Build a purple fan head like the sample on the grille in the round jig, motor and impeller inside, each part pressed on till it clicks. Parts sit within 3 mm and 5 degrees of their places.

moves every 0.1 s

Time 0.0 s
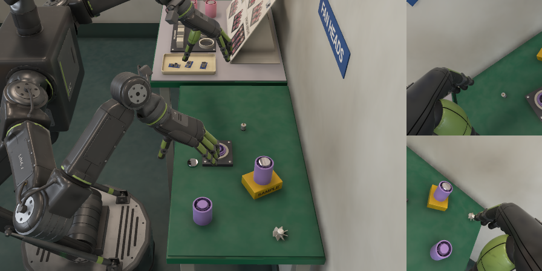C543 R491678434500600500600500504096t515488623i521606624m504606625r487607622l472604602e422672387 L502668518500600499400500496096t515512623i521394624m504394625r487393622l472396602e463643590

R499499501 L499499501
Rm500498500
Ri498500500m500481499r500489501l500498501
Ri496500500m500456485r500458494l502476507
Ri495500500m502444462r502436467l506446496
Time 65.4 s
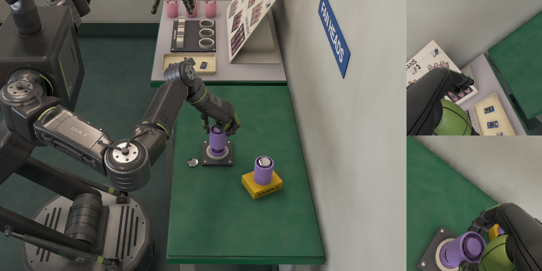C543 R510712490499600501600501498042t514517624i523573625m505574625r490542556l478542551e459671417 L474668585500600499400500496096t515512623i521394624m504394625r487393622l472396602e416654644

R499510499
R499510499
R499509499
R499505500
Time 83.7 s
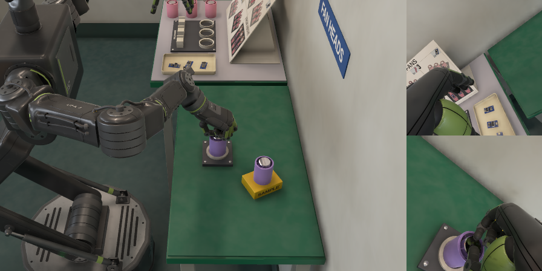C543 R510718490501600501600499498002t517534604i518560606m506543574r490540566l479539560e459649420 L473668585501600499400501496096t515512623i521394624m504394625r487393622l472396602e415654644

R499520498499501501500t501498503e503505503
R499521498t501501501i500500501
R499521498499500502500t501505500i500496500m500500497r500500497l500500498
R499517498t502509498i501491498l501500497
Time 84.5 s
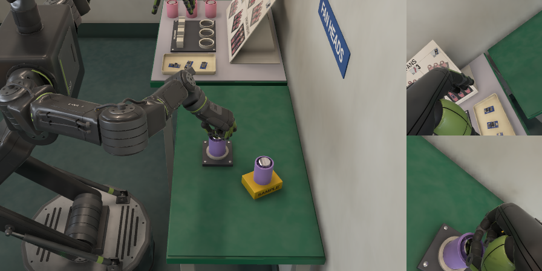C543 R510718490500600500600500498000t518542602i519555605m506543569r490540561l479540555e460648420 L474668586500600499400500496096t515512623i521394624m504394625r487393622l472396602e416654644

R497494499t500491504i499506503m500501504r500500502l500499504
Ri499506503m500502504
Rr500499503l500501503
Rm500500502r500500502l500500502
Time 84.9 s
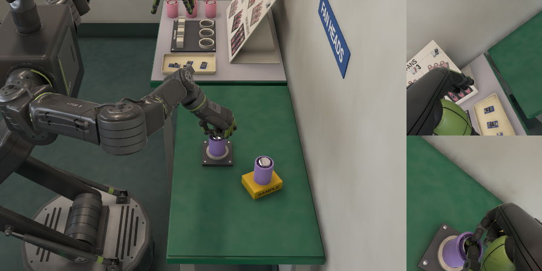C543 R510717490500600500600500498004t518534606i518560608m506545572r490540564l479539559e459647420 L474668585500600499400500496096t515512623i521394624m504394625r487393622l472396602e415654644

Rt500497500i499503500r500500502
R499492499t499486502i498514500
R499481499t498485502i498515500m500499501
R497472499
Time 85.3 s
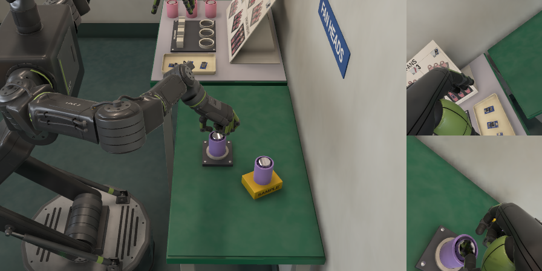C543 R510712489500600500600500498023t517521608i517573608m506544574r490540565l479539560e458645420 L474668585500600499400500496096t515512623i521394624m504394625r487393622l472396602e415654644

R494469500t499495499
R488469500i500502500
R481469499t500499499
R476470499
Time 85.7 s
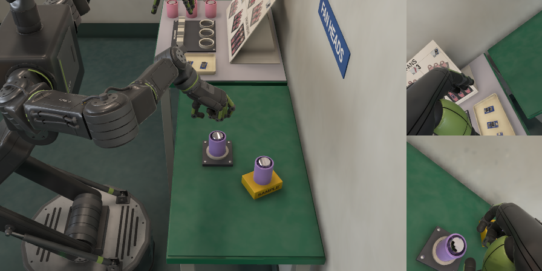C543 R504699489500600500600500498027t516518607i516576608m506543574r490540566l479539560e455639418 L474668585500600499400500496096t515512623i521394624m504394625r487393622l472396602e415654644

R474471500
R477477500
R482482499
R488489499
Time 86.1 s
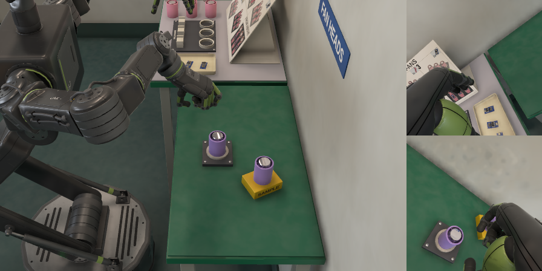C543 R495690489501600500600499498027t516518607i516576608m506543574r490540566l479539560e451634415 L474668585500600499400500496096t515512623i521394624m504394625r487393622l472396602e416654644

hold
hold
hold
hold
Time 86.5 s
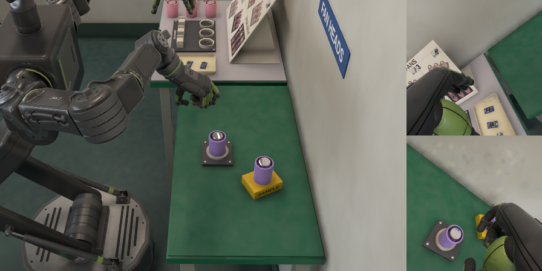C543 R495690489500600500600500498027t516518607i516576608m506543574r490540566l479539560e451633415 L474668585500600499400500496096t515512623i521394624m504394625r487393622l472396602e416654644

hold
hold
hold
hold
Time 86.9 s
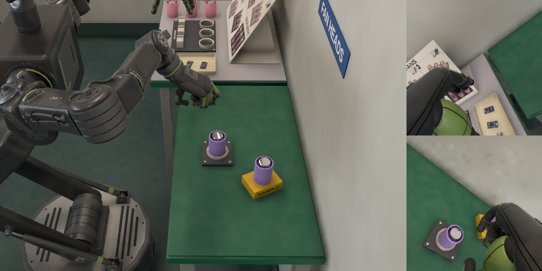C543 R495690489500600500600500498027t516518607i516576608m506543574r490540566l479539560e451633415 L474668585500600499400500496096t515512623i521394624m504394625r487393622l472396602e416654644

hold
hold
hold
hold
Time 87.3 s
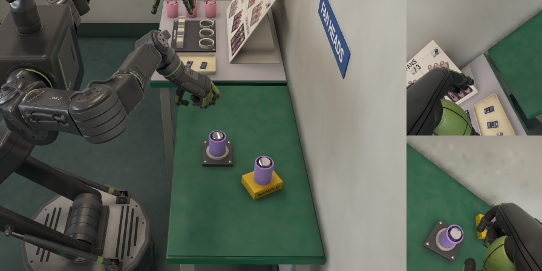C543 R495690489500600500600500498027t516518607i516576608m506543574r490540566l479539560e451633415 L474668585500600499400500496096t515512623i521394624m504394625r487393622l472396602e416654644

done
